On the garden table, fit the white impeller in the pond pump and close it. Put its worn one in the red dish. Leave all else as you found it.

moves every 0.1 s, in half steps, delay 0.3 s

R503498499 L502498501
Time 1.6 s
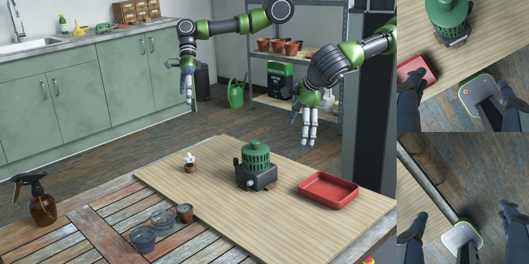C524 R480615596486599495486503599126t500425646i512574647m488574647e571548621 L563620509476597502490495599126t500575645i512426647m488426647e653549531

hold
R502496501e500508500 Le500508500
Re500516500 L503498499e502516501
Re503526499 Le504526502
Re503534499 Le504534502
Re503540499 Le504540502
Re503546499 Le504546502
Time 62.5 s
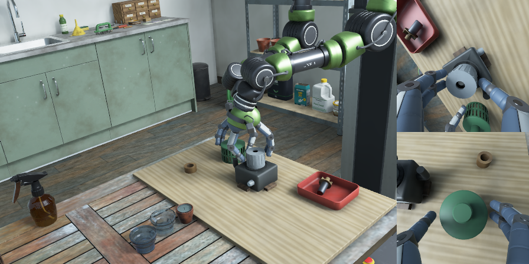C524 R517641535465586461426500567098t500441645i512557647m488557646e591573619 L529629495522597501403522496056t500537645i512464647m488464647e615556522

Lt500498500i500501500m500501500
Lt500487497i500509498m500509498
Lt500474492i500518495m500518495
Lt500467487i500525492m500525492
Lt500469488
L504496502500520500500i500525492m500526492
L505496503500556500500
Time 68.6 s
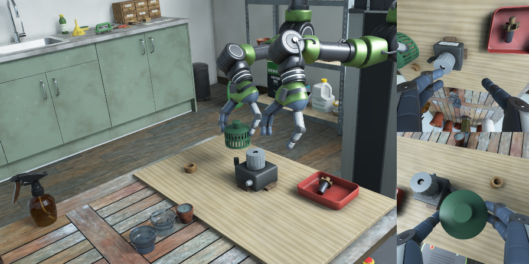C524 R522621523475586456413500549071t500456645i512544647m488544646e585572614 L547612484464593490555512417070t500544646i512457647m488457647e639568530

R529492416496456500500 L579482445488496498500
R521524443496468500500 L556486462491496500500
R512546473497482501500 L531492480
R505552491
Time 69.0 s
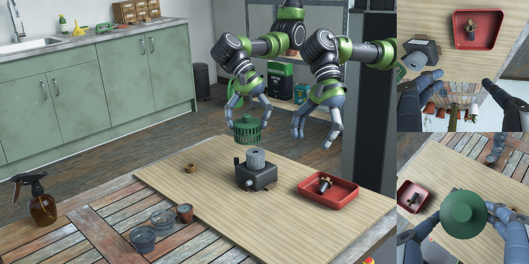C524 R528610502491586450402500517071t500456645i512544647m488544646e572567596 L567608468463589474558501419070t500544646i512457647m488457647e656572533

R502552501
R501552503 L501498503500500500500
R501548503
R502542501500500500500
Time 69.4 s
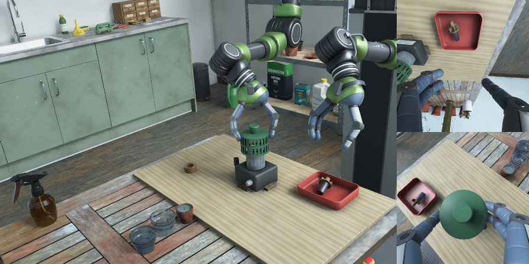C524 R530616496496585448400500506071t500456645i512544647m488544646e570565593 L572607464463588471559498419070t500544646i512457647m488457647e658572534

R502532501
R502524501
R501520503
R501526503
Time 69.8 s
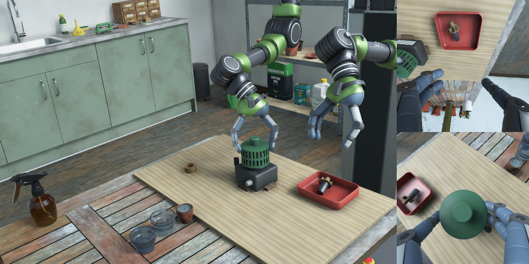C524 R530625497496585448400500506071t500456645i512544647m488544646e570565592 L572607465463588471559498419070t500544646i512457647m488457647e658572534

R501532503
R501536503
hold
R501534503
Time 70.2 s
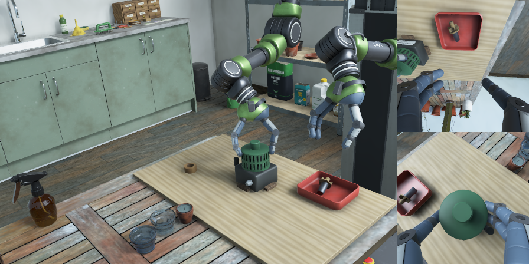C524 R530628496496585447400499506071t500456645i512544646m488544646e569564592 L573607465463588471559498419070t500544646i512457647m488457647e658572534

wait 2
Ri500471495m500470495
hold
L497502496
L494504494
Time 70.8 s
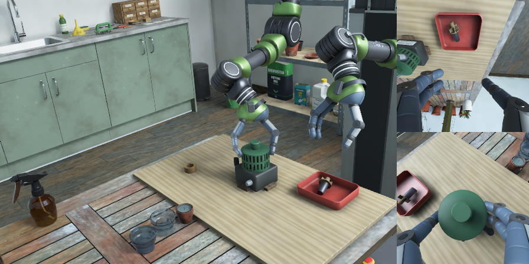C524 R530628496496584446400499506071t500455644i512543646m488543645e569564591 L573607465463588471559498419070t500544646i512457647m488457647e658572534

hold
L495504497
hold
L496502498
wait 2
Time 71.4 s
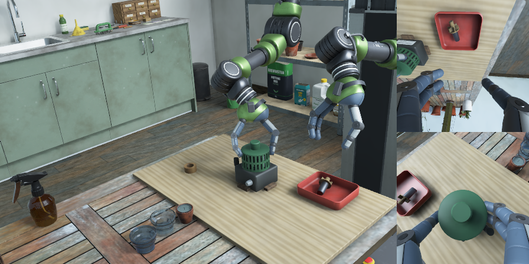C524 R530628496496584446400499506071t500455644i512543646m488543645e569564591 L572607465463588471559498419070t500544646i512457647m488457647e658572534

R503524504
R503514504
R501504503
R501494503
R503492504
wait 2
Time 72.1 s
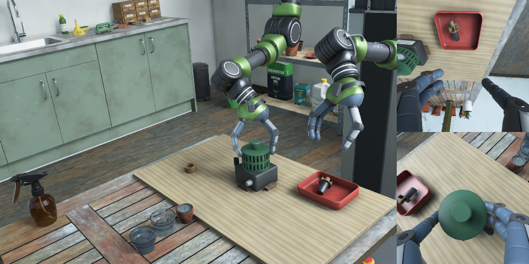C524 R530628496497585448400500506071t500455644i512543646m488543646e569564592 L572608464463588471559498419070t500544646i512457647m488457647e657573534

R501494503
hold
R501498503
hold
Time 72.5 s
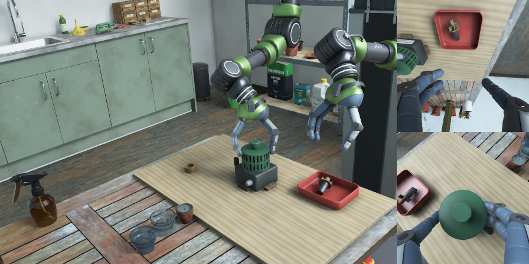C524 R530628497496586448400499506071t500455644i512543646m488543646e569565592 L572607464463588471559498419070t500544646i512457647m488457647e658573534

hold
hold
R501498503
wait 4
R501496503500498500500t500522497i500483498m500482498
R501494503499496502500t500502500i500498500m500498500
Rt500499500i500501500m500501500
Rt500498500i500503500m500503500
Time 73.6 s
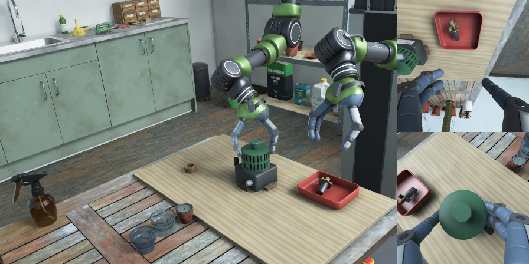C524 R530628496496585448400499506071t500455644i512544646m488543646e569564592 L572607464463588471559498419070t500544646i512457647m488457647e658572534

R502496501500498500500t500497500i500503500m500504500
R503494504t500494500i500507500m500507500
R502482513501502498500t500487500i500512500m500512500
R503464524501504498500t500490501
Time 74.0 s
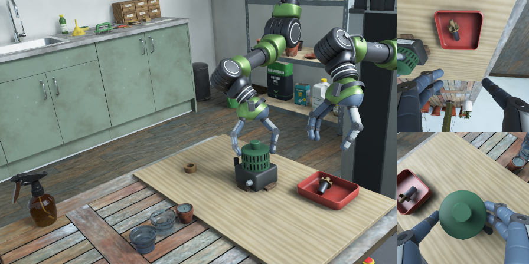C524 R530627497497585448400499504076t500452644i512546646m488546646e569564592 L572607464463588471559498419070t500544646i512457647m488457647e658572534

R504448536500504500500m500507500
R505438546503504504500
R500438564509506514500
R496442584515508524500
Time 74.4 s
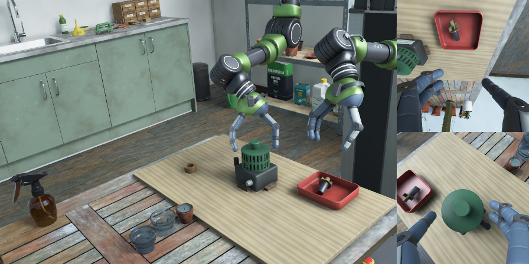C524 R530623499497586448400499505098t500441645i512557647m488556646e570565593 L572608464463588471559498419070t500544646i512457647m488457647e658572534

R493452598518508530500
R491460597518508530500
R493470582515506524500
R493478560510504515500
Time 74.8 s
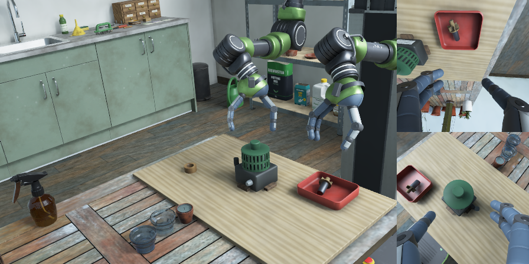C524 R530613511487587453401490509100t500440645i512558646m488558646e576569601 L572607464463588471559498419070t500544646i512457647m488457647e658572534

R496486534
R499494515
hold
hold
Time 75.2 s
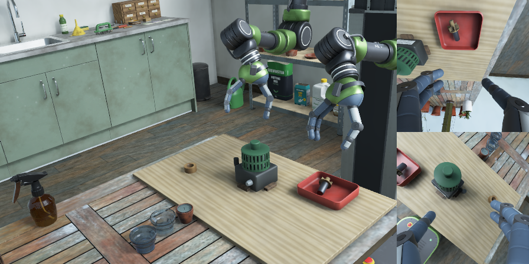C524 R528608525474588461404476511100t500440645i512558646m488558646e583571610 L572607464463588471559498419070t500544646i512457647m488457647e658572534

hold
hold
hold
hold
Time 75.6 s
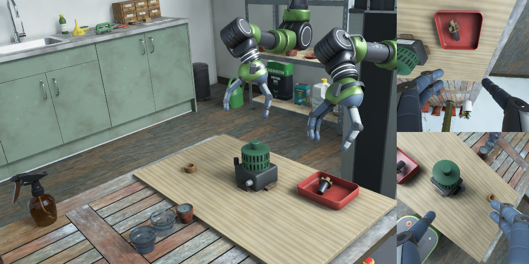C524 R528607526473588462404476511100t500440645i512558646m488558646e584572610 L572607464463588471559498419070t500544646i512457647m488457647e658572534

hold
hold
hold
R502498501
